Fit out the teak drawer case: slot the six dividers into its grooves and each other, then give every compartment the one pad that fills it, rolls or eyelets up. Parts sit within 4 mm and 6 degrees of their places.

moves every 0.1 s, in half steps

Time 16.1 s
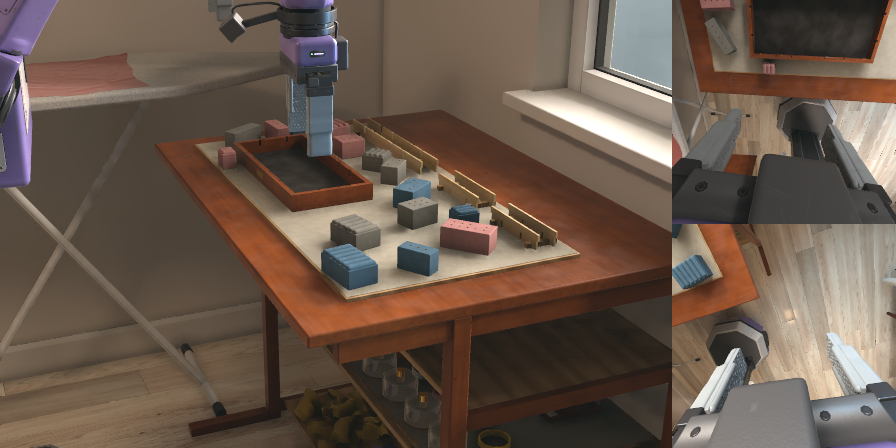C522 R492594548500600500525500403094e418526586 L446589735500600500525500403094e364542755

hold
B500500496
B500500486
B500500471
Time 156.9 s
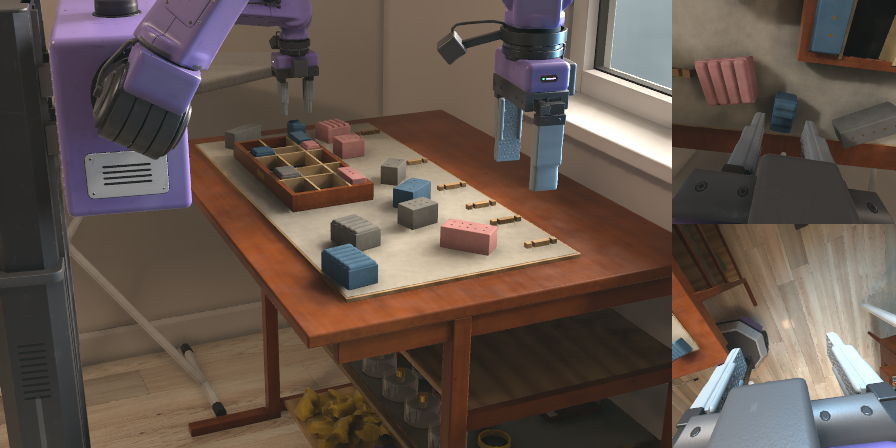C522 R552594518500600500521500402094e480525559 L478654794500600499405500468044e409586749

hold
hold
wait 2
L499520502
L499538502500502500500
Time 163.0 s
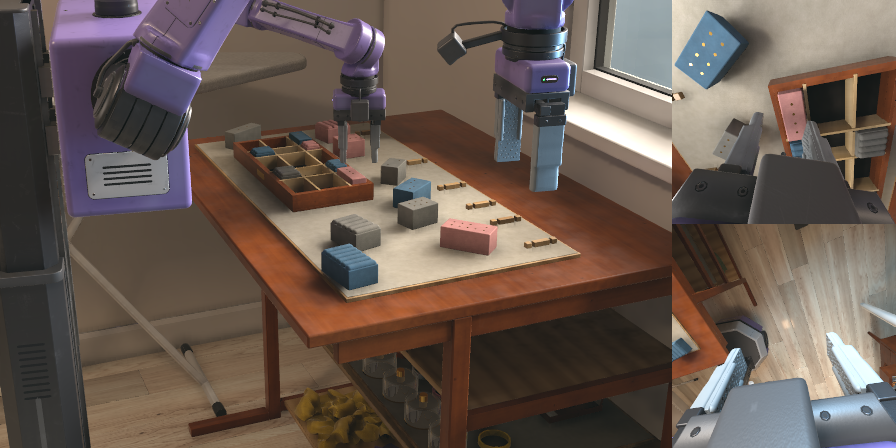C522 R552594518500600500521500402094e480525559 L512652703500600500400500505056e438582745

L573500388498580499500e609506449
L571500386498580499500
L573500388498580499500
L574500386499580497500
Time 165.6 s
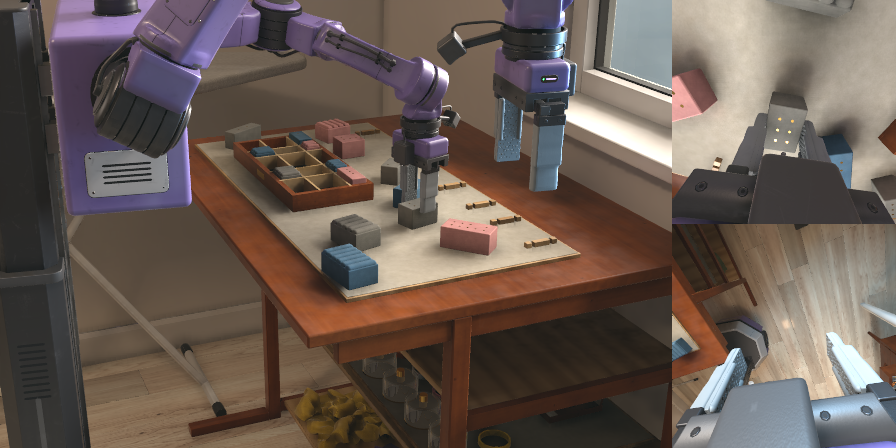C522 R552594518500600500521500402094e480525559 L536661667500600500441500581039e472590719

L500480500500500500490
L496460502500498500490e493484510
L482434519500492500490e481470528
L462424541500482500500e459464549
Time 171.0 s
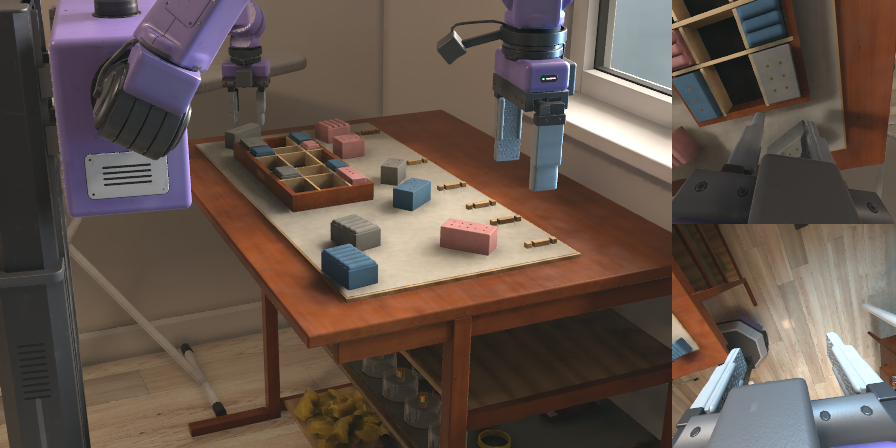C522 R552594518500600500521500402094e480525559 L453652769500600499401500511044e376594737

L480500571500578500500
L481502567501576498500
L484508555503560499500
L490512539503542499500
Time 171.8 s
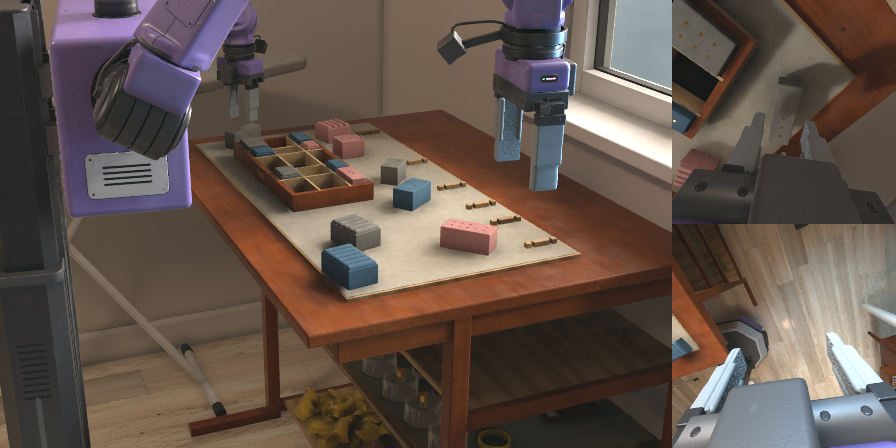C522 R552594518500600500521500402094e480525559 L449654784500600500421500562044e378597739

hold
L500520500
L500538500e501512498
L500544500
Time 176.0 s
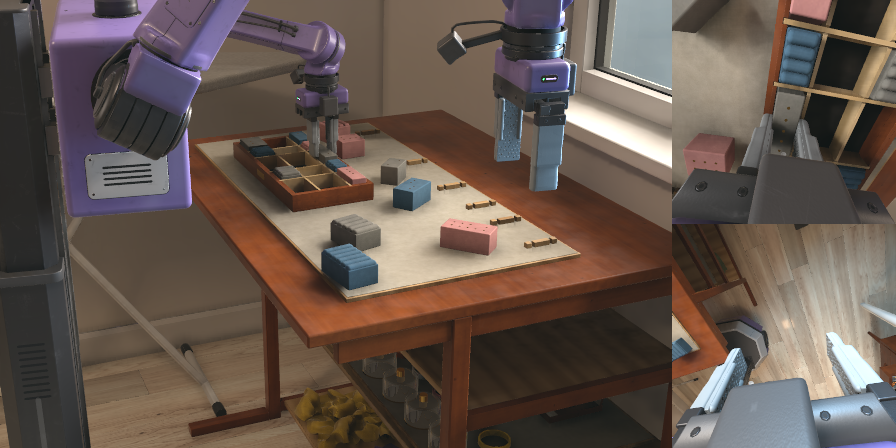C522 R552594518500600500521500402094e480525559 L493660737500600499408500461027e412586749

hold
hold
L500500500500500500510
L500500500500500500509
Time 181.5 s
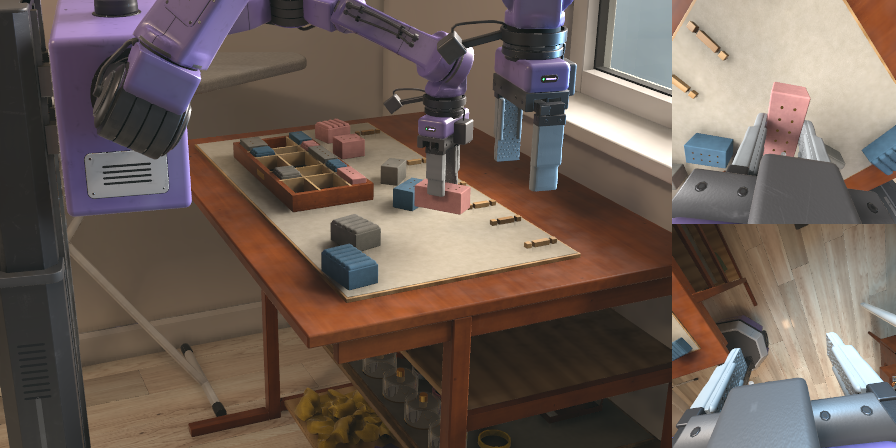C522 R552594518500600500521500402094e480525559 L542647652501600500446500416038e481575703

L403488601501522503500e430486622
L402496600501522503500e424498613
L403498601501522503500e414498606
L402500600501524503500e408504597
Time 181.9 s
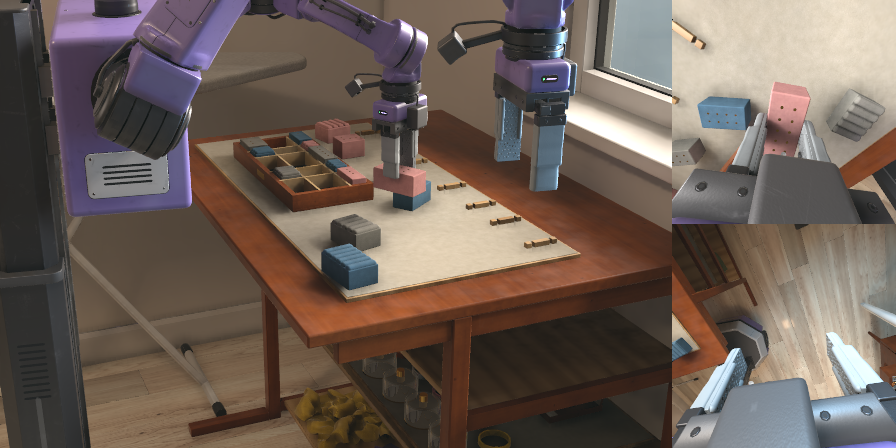C522 R552594518500600500521500402094e480525559 L525646670501600500435500424038e467573724

L402502600502524501500e397508592
L402500600502524501500e389510583
L403502601502522501500e379518577
L403500601501522503500e371522567
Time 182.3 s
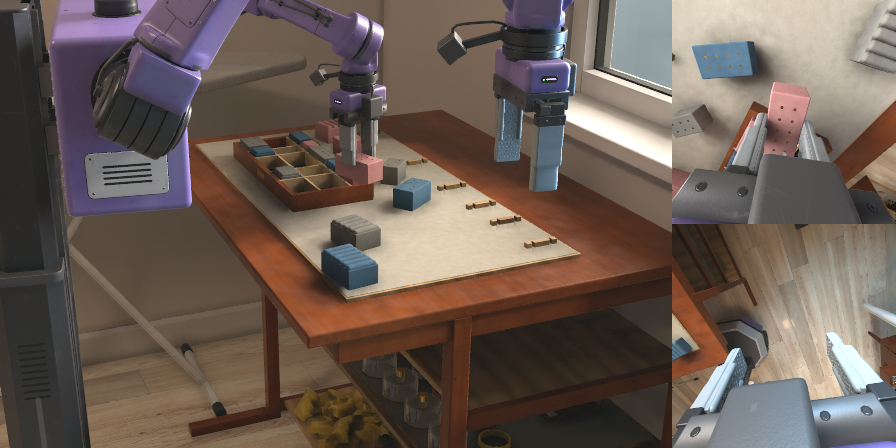C522 R552594518500600500521500402094e480525559 L508646687501600500425501434038e448575740

L403500601501522503500e364528556
L402500600502524501500e358534543
L402502600502524501500
L402502600502524501500
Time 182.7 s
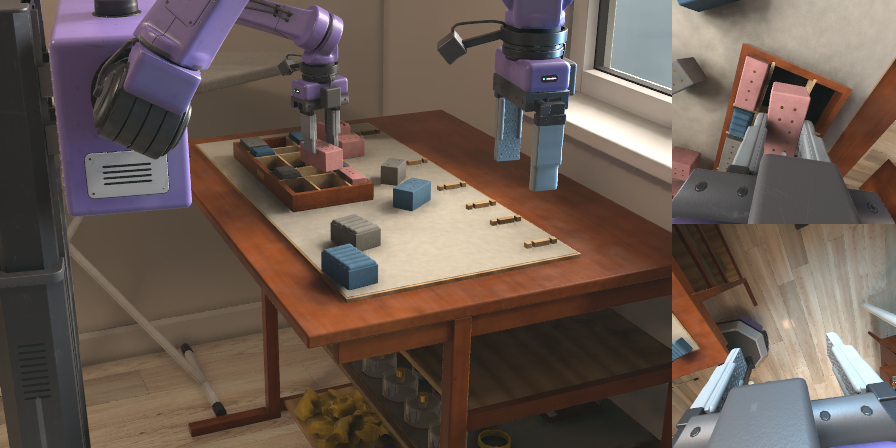C522 R552594518500600500521500402094e480525559 L491646705501600500416501446038e422581748

L403500601501522503500
L403500601501522503500
L407502596502522501500
L425510577502518501500
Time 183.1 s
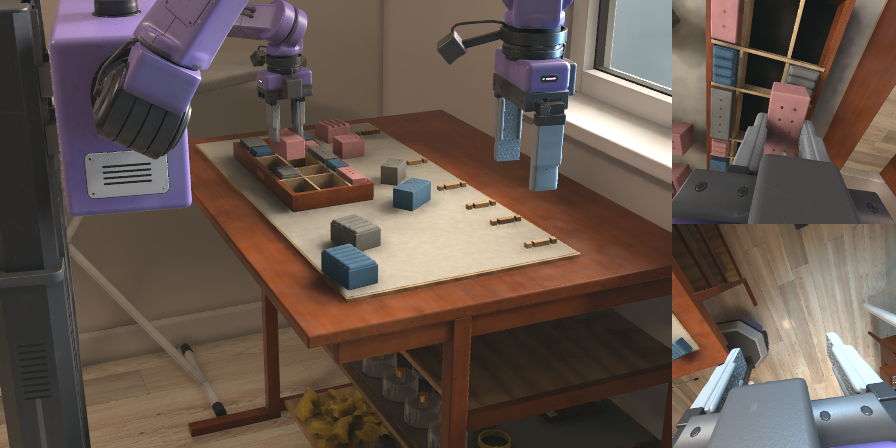C522 R552594518500600500521500402094e480525559 L474646722501600500409501457038e396590746

L448514554502512501500
L473514528
hold
hold
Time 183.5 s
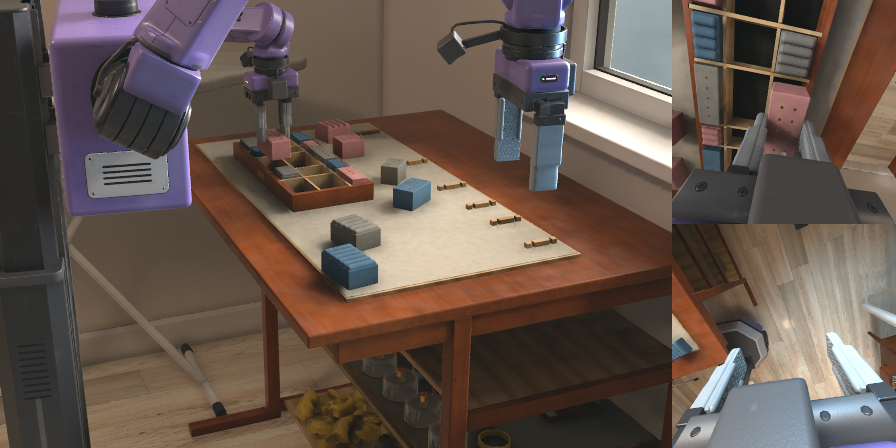C522 R552594518500600500521500402094e480525559 L469648727500600500408500461038e387593743

hold
hold
L499514502
L499528502
L499538502
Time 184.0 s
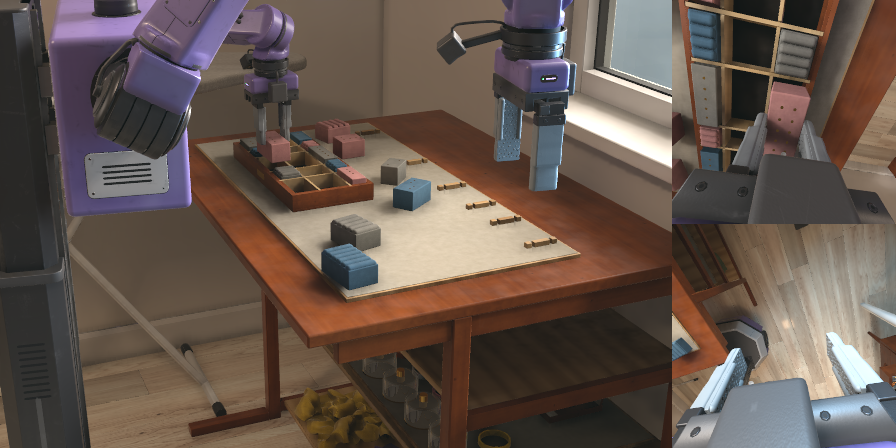C522 R552594518500600500521500402094e480525559 L469650727500600500408500461038e387593743

L500536500
L500538500
L500538500
L500532500
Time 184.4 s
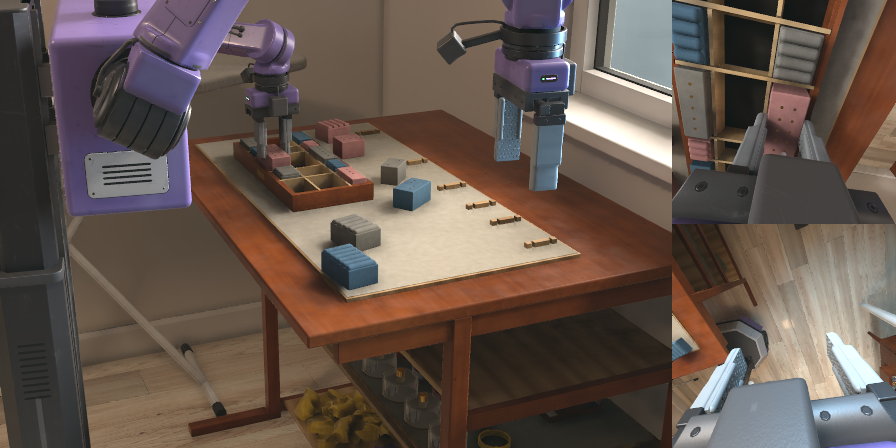C522 R552594518500600500521500402094e480525559 L469657727500600500408500461038e387593743

L500520500
L500510500
hold
hold
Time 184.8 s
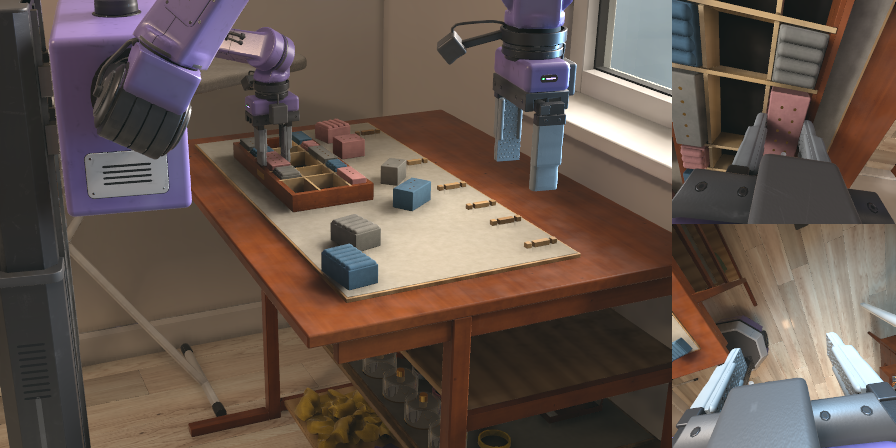C522 R552594518500600500521500402094e480525559 L469660727500600500408500461038e388593743

hold
L500500500500500500510
L500500500500500500509
hold
hold
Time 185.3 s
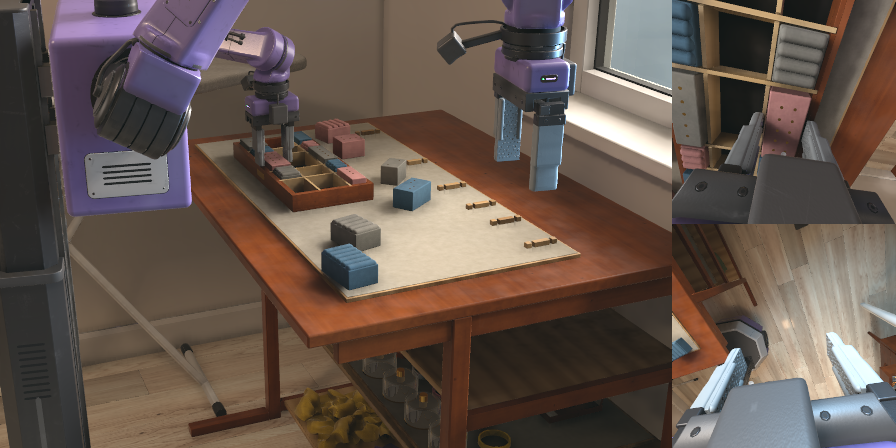C522 R552594518500600500521500402094e480525559 L469660727500600500408500461047e388593743

L501488498
L501472498
L511458474500510500500
L526458435500526500500
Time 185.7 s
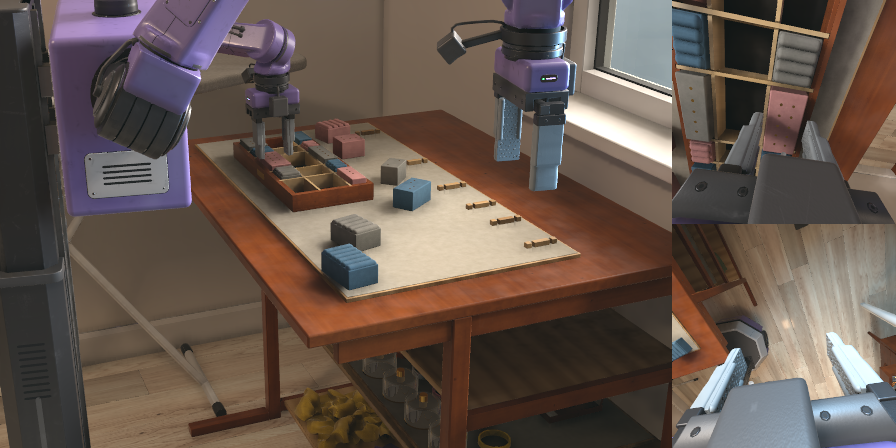C522 R552594518500600500521500402094e480525559 L470655725500600500407500463047e388593744

L542470393500540500500
L550484372500548500500
L552496361500550500540
L551500360498550499540
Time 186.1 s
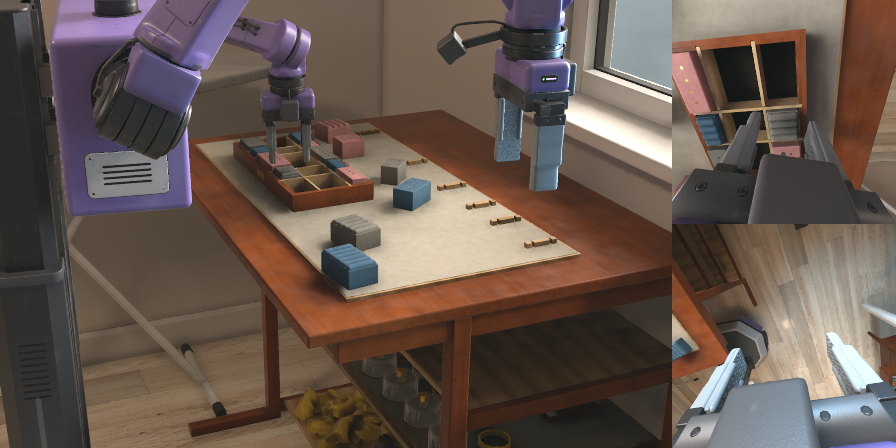C522 R552594518500600500521500402094e480525559 L479652703500600501400500491068e406587748

L549500359497550501540
L547500358497548501511e667458472
L546500357498550499500e666466454
L544500355498550499500e661476436
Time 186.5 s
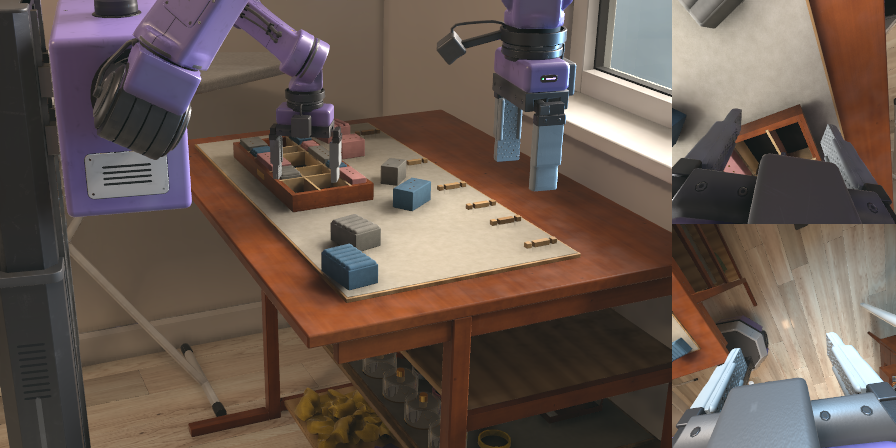C522 R552594518500600500521500402094e480525559 L487652678500600501402499522094e436578745

L541500356498550499500e650482424
L540500355498550499500e639490411
L538500354498550499500e627496398
L538500354498550499500e613502389
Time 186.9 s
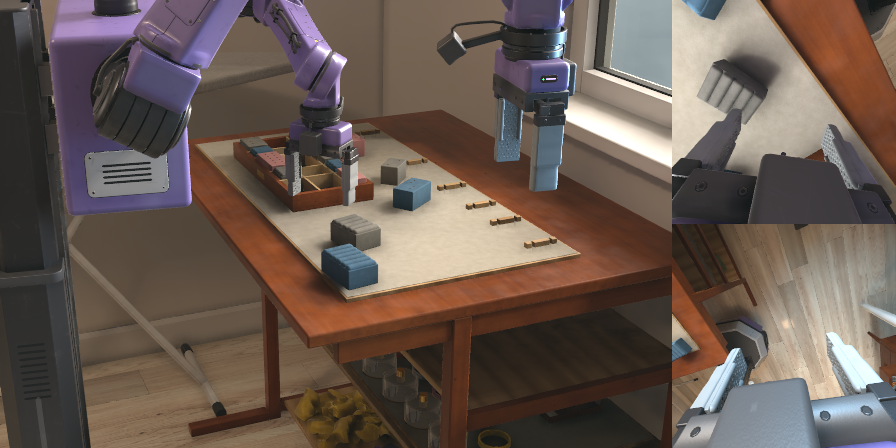C522 R552594518500600500521500402094e480525559 L494652653500600501414499550094e462575730

L538498354498550499500e599506386
L536498353497552501500e586514379
L535500354497554501500e573520378
L536500357498552499500e559524376
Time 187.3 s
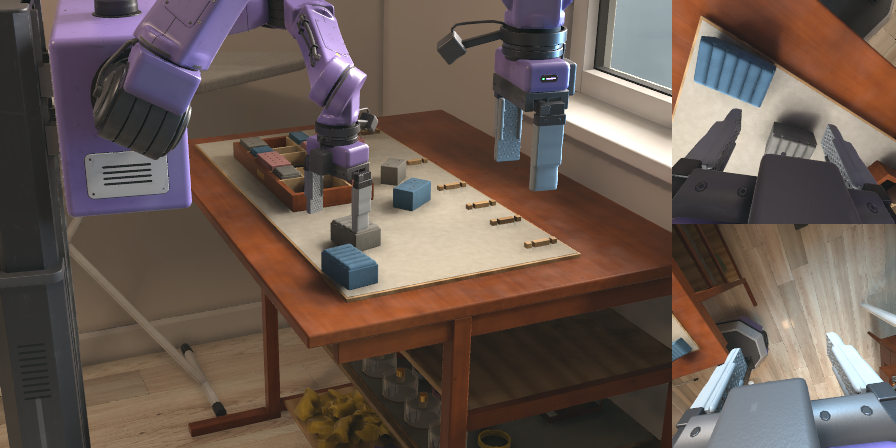C522 R552594518500600500521500402094e480525559 L501652627499600501434499575094e479577708

L529504377497546498500e543526389
L522510408497534498500e526524421
L513512446497520498500e513518453
Le505512482
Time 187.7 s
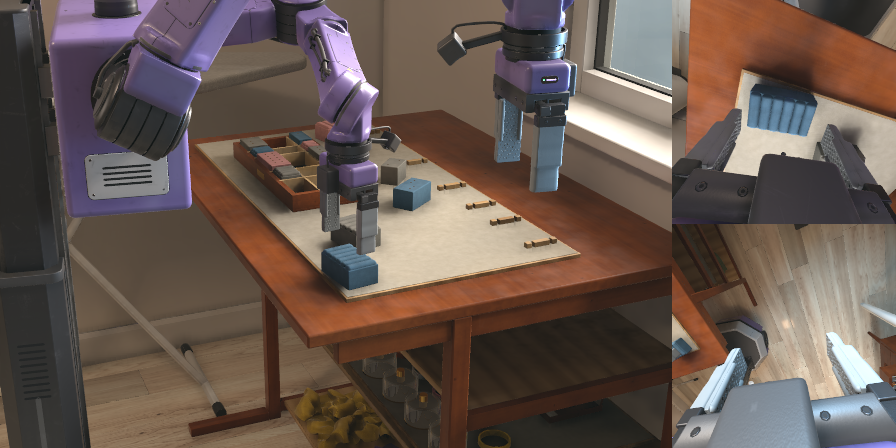C522 R552594518500600500521500402094e480525559 L504654611500600500450499587094e485581692

L503502495498502499500
L502500501
hold
hold
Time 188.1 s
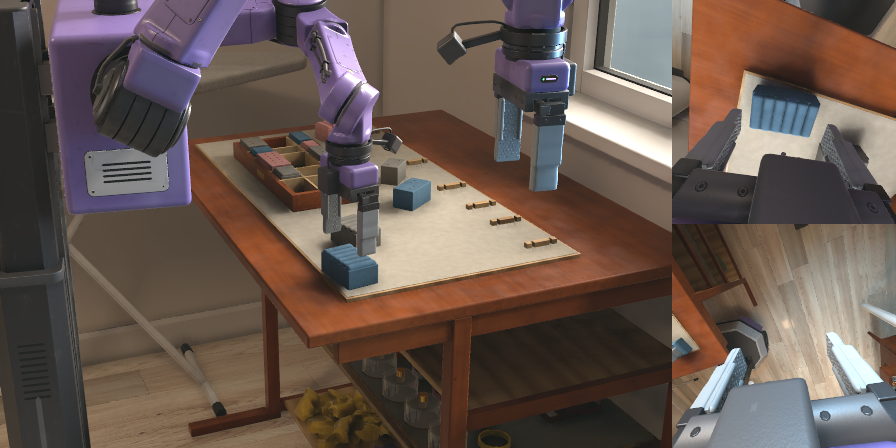C522 R552594518500600500521500402094e480524559 L505654611500600500450500587094e485582691

L500520500
L500538500500502500500
L500546500
L500534500
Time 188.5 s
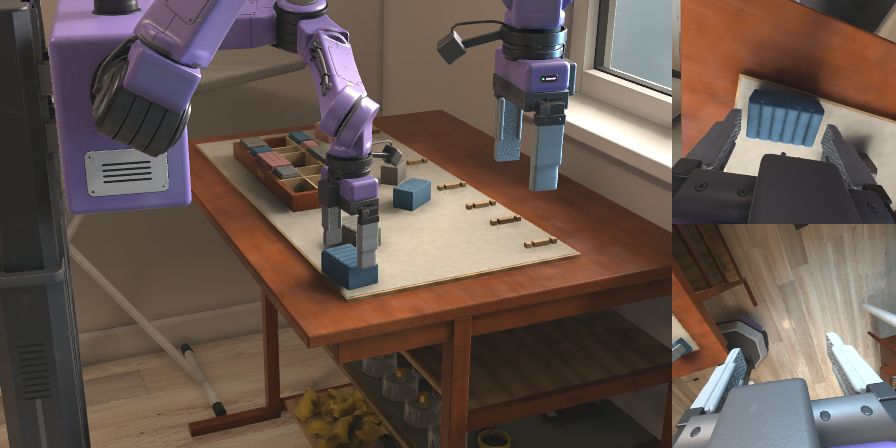C522 R552594518500600500521500402094e480524559 L505660611500600500451500587094e485584690

L500518500
hold
hold
L500500500500500500482
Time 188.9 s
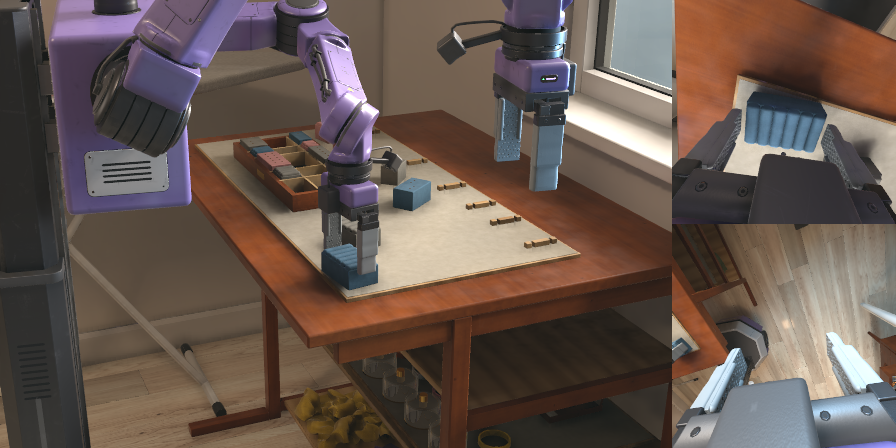C522 R552594518500600500521500402094e480524559 L505661611500600500451500587094e485585690

hold
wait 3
L500500500500500500492
hold
hold
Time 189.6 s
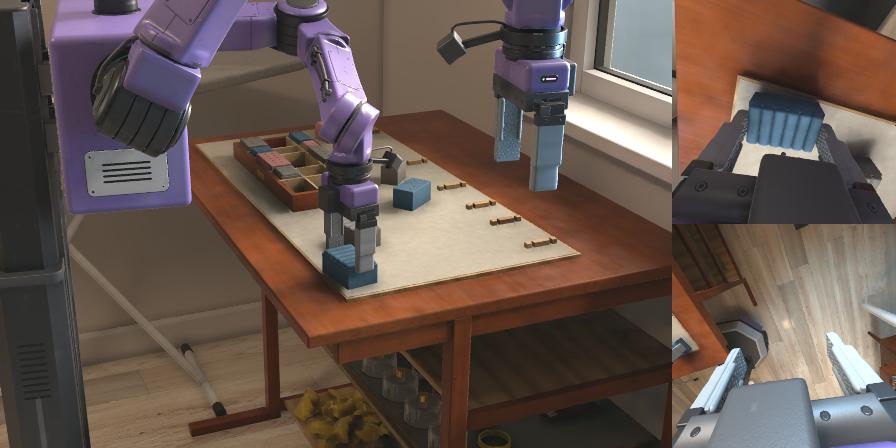C522 R552594518500600500521500402094e480524559 L505661611500600500451500587080e485585690

Re500502500 L500480500500500500490e499494504
L498460506e498484510
L494434533e490464539
L488424567500502500500e479456568
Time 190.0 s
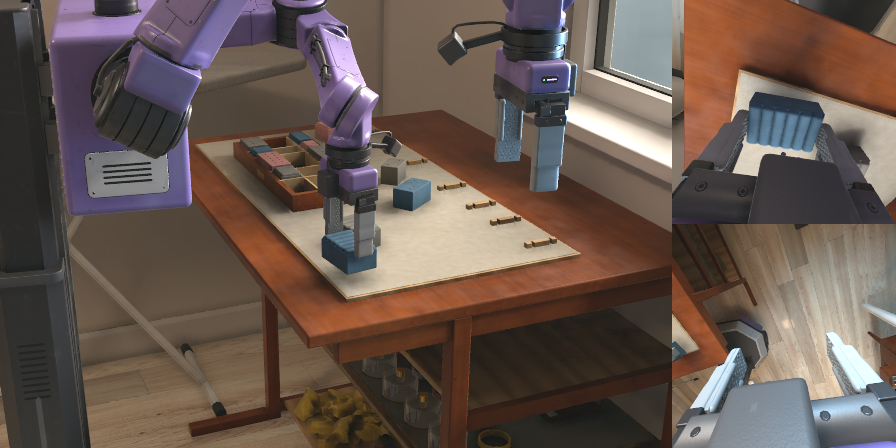C522 R552594518500600500521500402094e480525559 L504654614500600500451500587080e485583692

L481436601e464456601
L478456623500504500500e450472618
L474478635e438488620
L475490638502504501500e427498620
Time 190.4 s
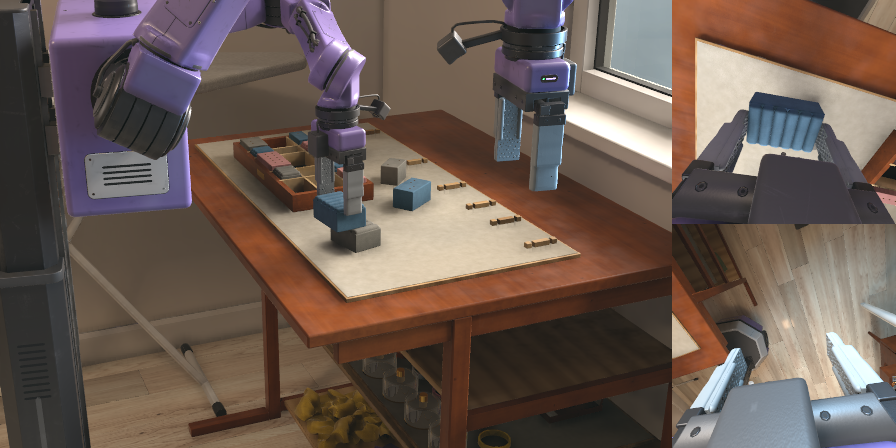C522 R552594518500600500521500402094e480525559 L500646635501600499453501588080e477577712

L475496638e417502613
L475500638502504501500e405510609
L475500638502504501500e394514604
L472502639502504501500e386518591
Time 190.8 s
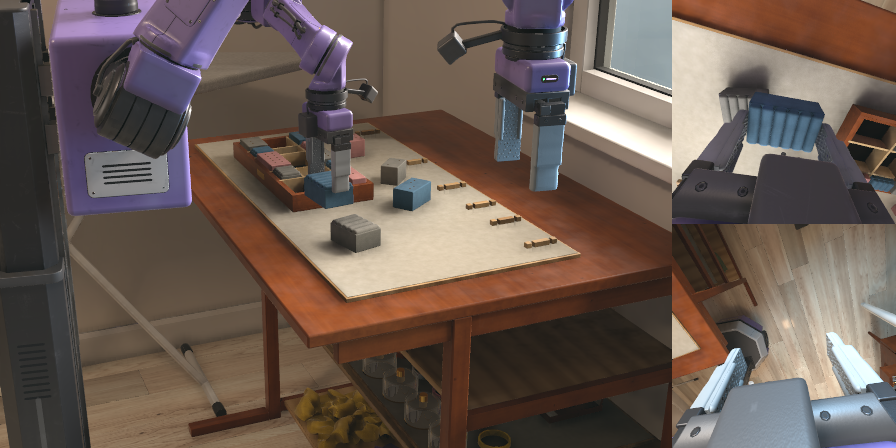C522 R552594518500600500521500402094e480525559 L496646659501600499455501589080e460579732

L474502640502504501500
L474502640502504501500
L475500638502504501500
L473500637502504501500
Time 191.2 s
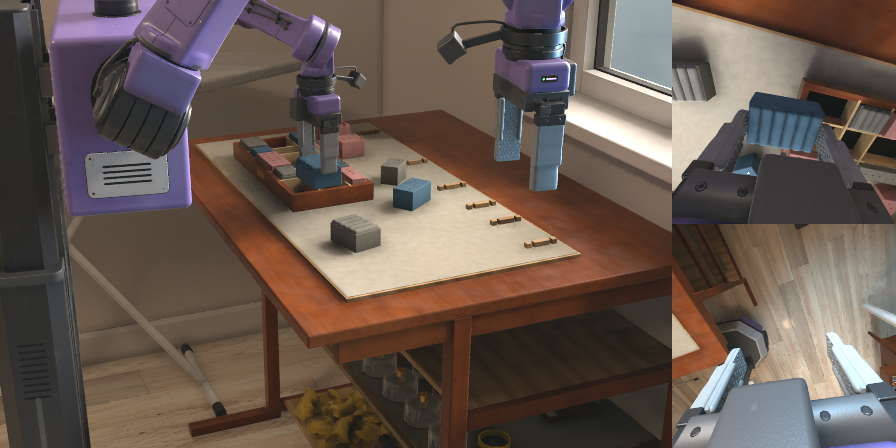C522 R552594518500600500521500402094e480525559 L491646684500600499457501590080e438581745

L472500639
L474500640502504501500
L474500640
L474500640502504501500
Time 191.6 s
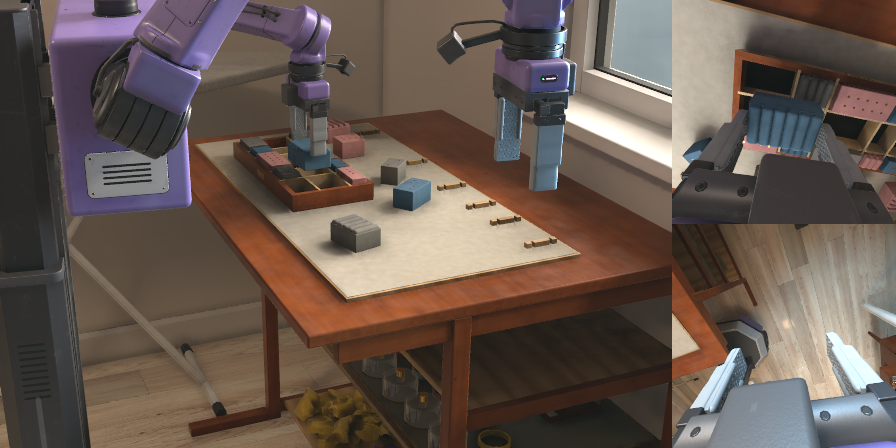C522 R552594518500600500521500402094e480525559 L486646708500600499459501591080e416584749

L475500638502504501500
L475502631
L480508606
L485516575502502501500
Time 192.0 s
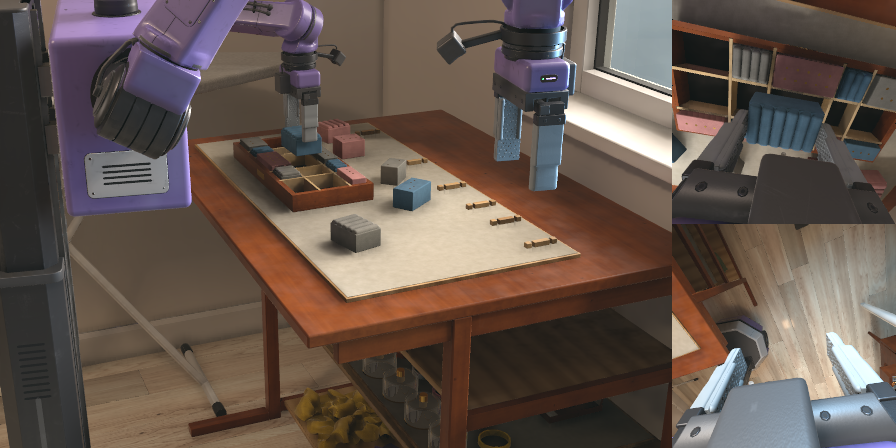C522 R552594518500600500521500402094e480525559 L482647729500600499460501592080e401587748

L493514539
hold
hold
hold
hold
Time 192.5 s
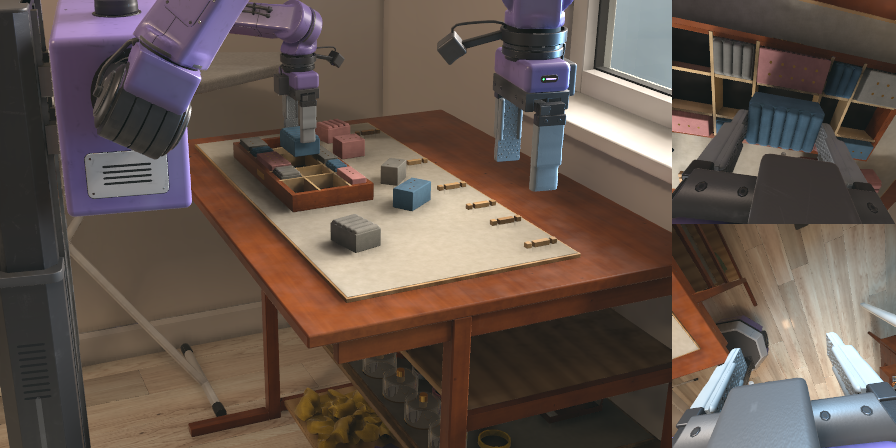C522 R552594518500600500521500402094e480525559 L482648732499600500461500592080e400587747

L500514500
L500528500
L500538500
L500538500
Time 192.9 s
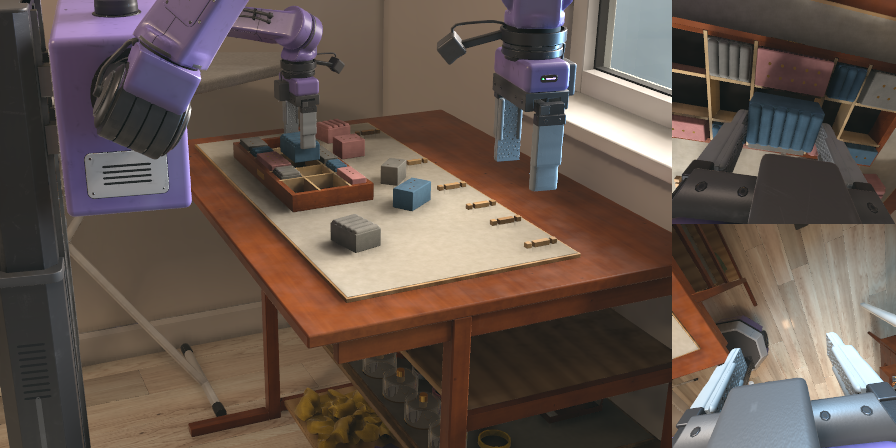C522 R552594518500600500521500402094e480525559 L482652732499600500461500592080e400588748

L500540500
L498540499
L498532499
L500520500
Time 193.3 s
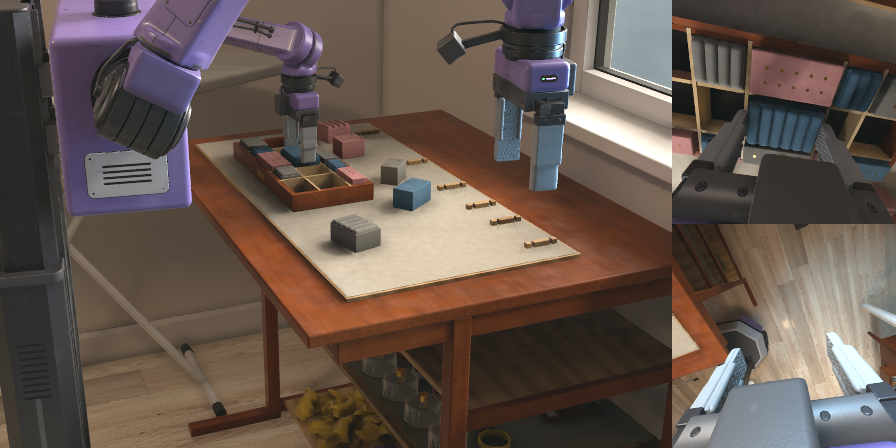C522 R552594518500600500521500402094e480525559 L482659732499600500461500592080e401588748

hold
L500502500
hold
hold
L500500500500500500510
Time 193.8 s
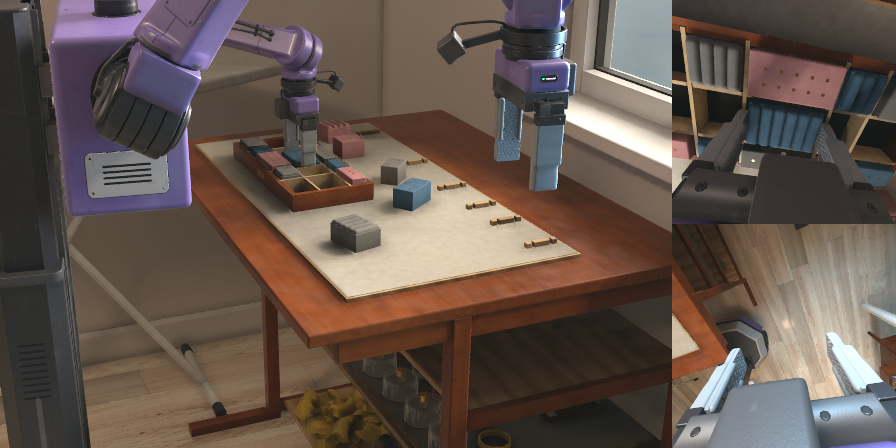C522 R552594518500600500521500402094e480525559 L482660732499600500461500592080e401588748

L500500500500500500509
hold
hold
L500490500
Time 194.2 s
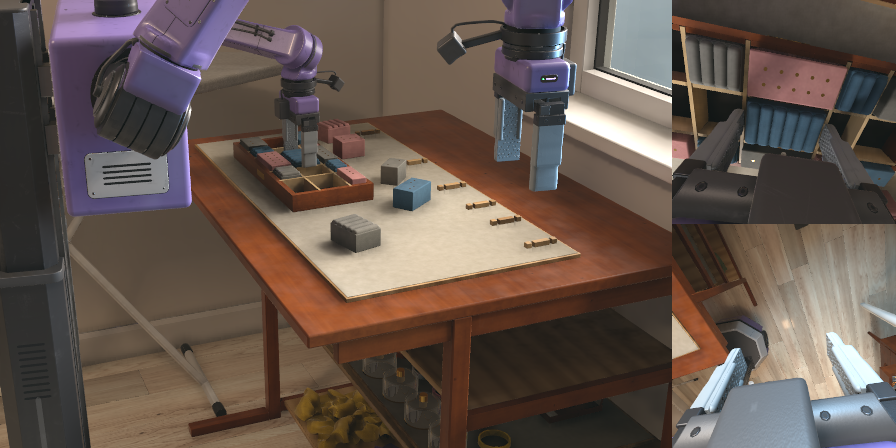C522 R552594518500600500521500402094e480525559 L482660732499600500461500592089e401588748

L501472498
L521458483500494500500
L554456457500482500500
L587468431500472500500
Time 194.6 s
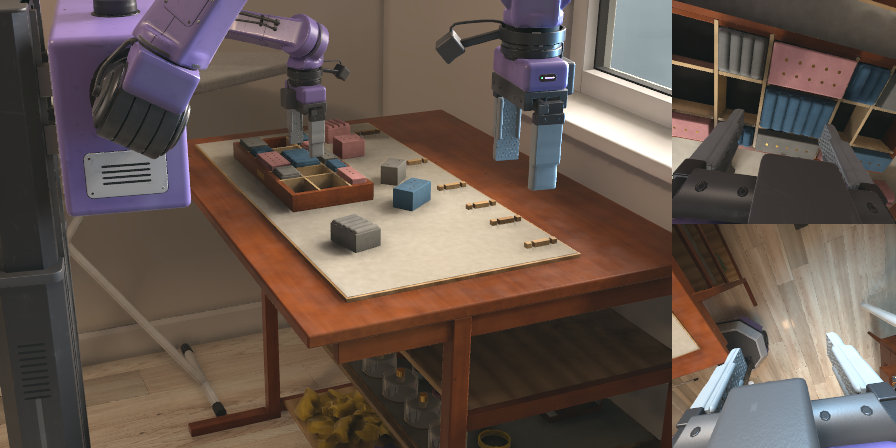C522 R552594518500600500521500402094e480525559 L487653728500600500455500590089e405587748

L607484416500466500500e631482503
L613494410500464500467e639488492
L615500407498462499500
L614500409498462499500
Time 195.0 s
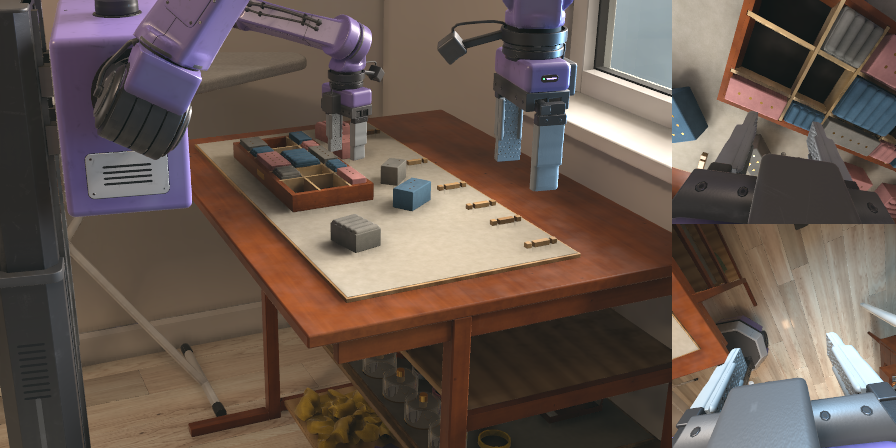C522 R552594518500600500521500402094e480525559 L507652713499600500437500577056e429584747

L614500409499462497500
L614498409501462498500
L613498410501462498500e624490430
L598504422499468497500e602502434
